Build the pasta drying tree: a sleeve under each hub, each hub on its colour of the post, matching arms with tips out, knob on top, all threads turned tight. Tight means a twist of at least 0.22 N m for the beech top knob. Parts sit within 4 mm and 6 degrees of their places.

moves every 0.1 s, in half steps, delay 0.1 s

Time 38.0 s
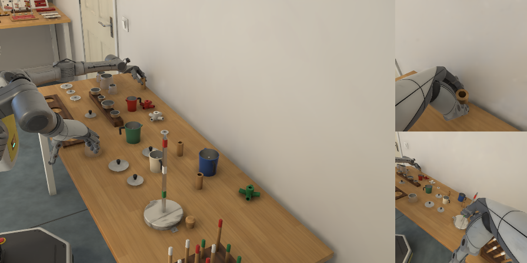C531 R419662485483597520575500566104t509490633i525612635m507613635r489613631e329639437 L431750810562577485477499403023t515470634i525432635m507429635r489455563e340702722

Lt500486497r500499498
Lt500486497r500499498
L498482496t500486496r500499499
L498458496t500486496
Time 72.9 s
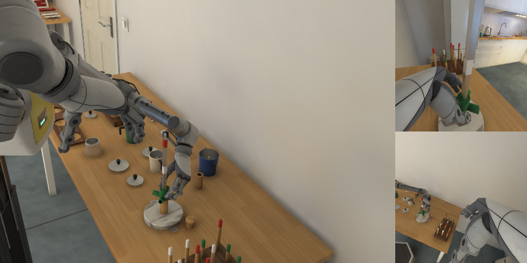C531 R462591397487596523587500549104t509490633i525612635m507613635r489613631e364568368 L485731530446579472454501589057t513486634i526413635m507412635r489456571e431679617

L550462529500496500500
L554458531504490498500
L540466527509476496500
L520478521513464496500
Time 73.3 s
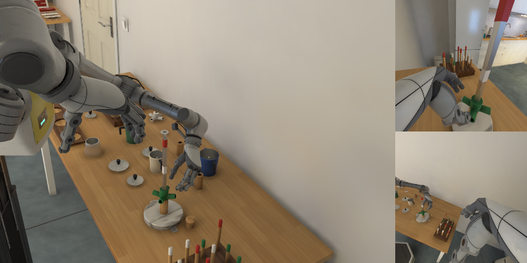C531 R462591397487596523587500549104t509490633i525612635m507613635r489613631e364568368 L495724535448580470450500586057t513485634i526413635m507412635r489457571e436674618

L506484517513458494500
L504486516513456494500
L504486518511454495500
L505488520511454495500
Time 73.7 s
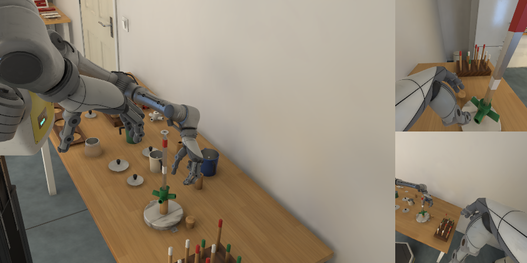C531 R462591397487596523587500549104t509490633i525612635m507613635r489613631e364568369 L498721538461585465426494567057t513485634i526413635m507412635r489457571e430673625

L504490521508454494500
L502492521506454495500
L502494526504454496500
L503494528503454496500
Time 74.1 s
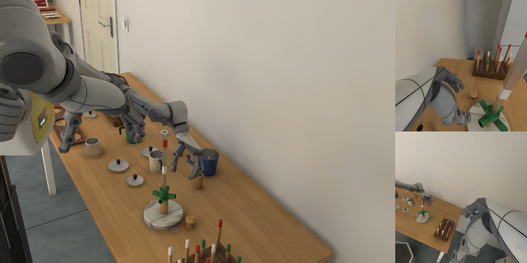C531 R462591397487596523587500549104t509490633i525612635m507613635r489613631e364568368 L500719543477588459408494539057t513485634i526413635m507412635r489457571e420677628

L501498529502454495500
L502500530502454495500
L501502533500454496500
L502504535498452496500
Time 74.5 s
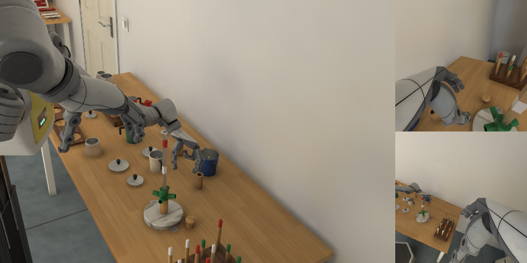C531 R462591397487596523587500549104t509490633i525612635m507613635r489613631e364568368 L502719548494589455400497508057t513485634i526413635m507412635r489457571e409686625

L501506538497452495500
L501508538497454495500
L502512539497454495500
L503516541495454494500
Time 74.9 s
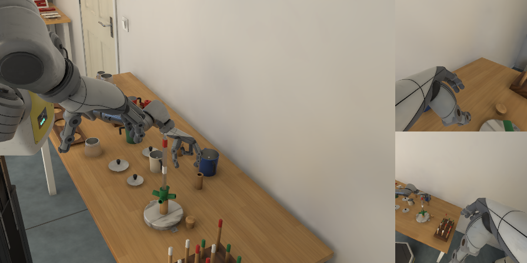C531 R462591397487596523587500549104t509490633i525612635m507613635r489613631e364568368 L503719556512588454403500475057t513485634i526413635m507412635r489457571e399695618

L502520544495454494500
L503524546494454492500
L505528547494454492500e462534438
L506532548492454493500
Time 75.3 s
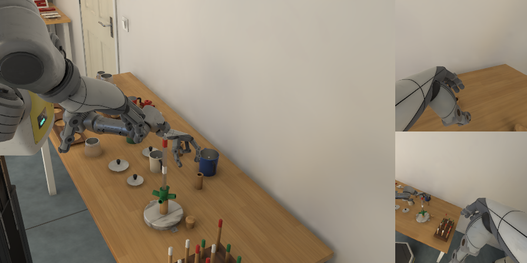C531 R462591397487596523587500549104t509490633i525612635m507613635r489613631e364568368 L505723565531585457417503445057t513485634i526413635m507412635r489457571e389703606

L507538550491454491500
L509544549491454491500
L509548545492458493500
L509548536492464493500e493514441
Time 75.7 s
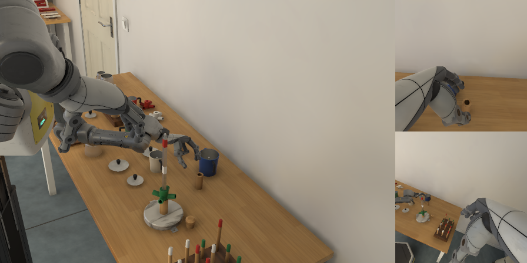C531 R462591397487596523587500549104t509490633i525612635m507613635r489613631e365568368 L508730575549579464438503421057t513485634i526413635m507412635r489457571e383709593

L507540523494474496500e502506463
L505530511495482498500e506502481
L503516505
hold
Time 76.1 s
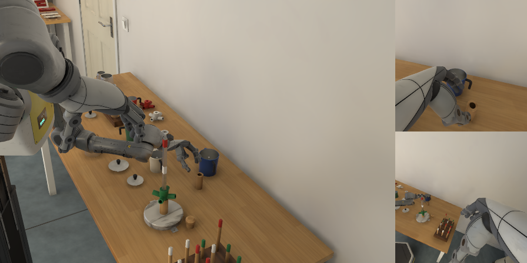C531 R462591397487596523587500549104t509490633i525612635m507613635r489613631e365568368 L510737579557576469452500412057t513485634i526413635m507412635r489457571e382710585

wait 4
L498500501
hold
hold
L498498501
hold
L500502500t500498500i500502500m500501500
L508518494t501495500i500505500m500505500e514498506
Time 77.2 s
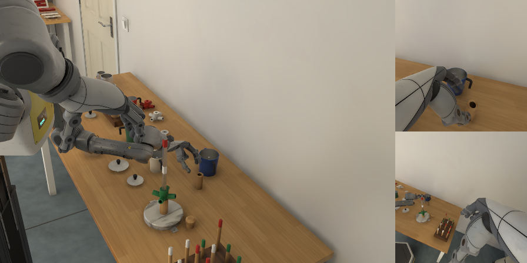C531 R462591397487596523587500549104t509490633i525612635m507613635r489613631e365568368 L510738579557577470453500412057t513485634i526413635m507412635r489457571e383710584

L518534487e524496512
L521542485t501496500i500505500m500505500e530498505
L521540485t501496500i500505500m500505500e526498494
L518536487i500505500m500505500e525496501
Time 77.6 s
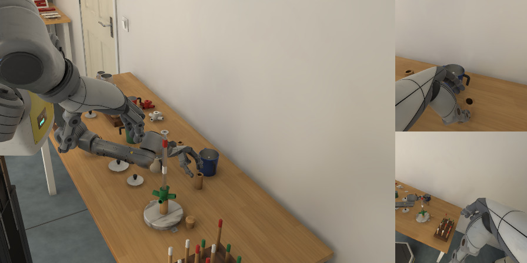C531 R462591397487596523587500549104t509490633i525612635m507613635r489613631e365568368 L513744577557577470453500412047t513481634i526418635m507417635r489457571e386710586

L513528491t501497500i500504500m500505500e525494514
L508516498t501497500i500504500m500505500e519496515
L501506502t501497500i500504500m500505500e510498506
L498500501t501497500i500504500m500505500
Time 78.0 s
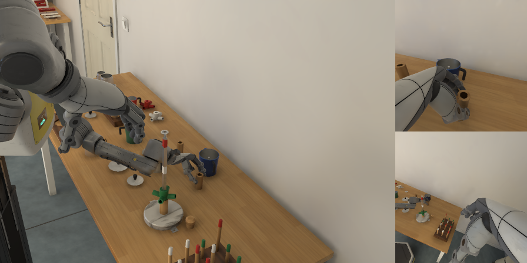C531 R462591397487596523587500549104t509490633i525612635m507613635r489613631e364568368 L517750574557577470453500412037t514477634i526424635m507424635r489457571e390709587

L498500501t501497500i500504500m500505500
L500500500t501497500i500504500m500505500
Lt501496500i500504500m500505500
Lt500501500i500504500m500499500
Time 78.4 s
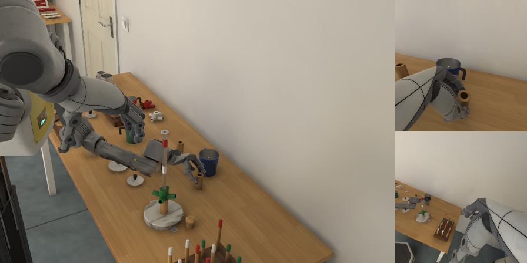C531 R462591397487596523587500549104t509490633i525612635m507613635r489613631e364568368 L517750574557577470453500412029t515474634i526429635m507430635r489457571e391709587

Li500504500
L497496504i500505500
L496476502t501494499i499500499m500503499
L498452501t501488498i499502499m500506498r500499498
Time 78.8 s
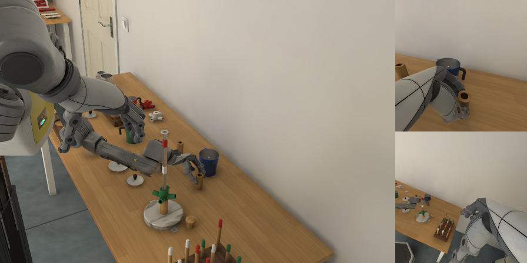C531 R462591397487596523587500549104t509490633i525612635m507613635r489613631e364568368 L517750574557577470453500412029t514476634i526433636m507429635r489457571e391709587

L500436500499506503500t502483496i499504498m500508497r500500497e510492524
L501432502496514506500t501486497i499507498r500500497e515486544
L501442502495528507500t501489497m499506498r500500497e517478565
L499454498494538510500t500490498i499506498r500500497e519470582
